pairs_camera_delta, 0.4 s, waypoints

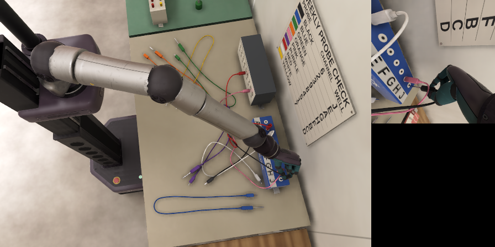R 368 187 998, 20 87 44, 97 -24 3, 1, tips 14 35 124, 16 58 126, 7 45 63, -10 43 56, -22 42 51. Base. Camera 1168, -5 -33 -94

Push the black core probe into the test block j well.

position x=+1 y=+0 z=-4 rotation rx=+0.2 ry=-0.2 rz=+0.0 grip=-1 thumb thumb_x=+4 thumb_y=+25 thumb_z=-11 index index_x=+5 index_y=-26 index_z=-12 middle middle_x=+0 middle_y=+0 middle_z=+0 ring ring_x=+0 ring_y=-1 ring_z=+0 little little_x=+0 little_y=+0 little_z=+0 | base forward=+0 left=+0 turn_left=+0.0
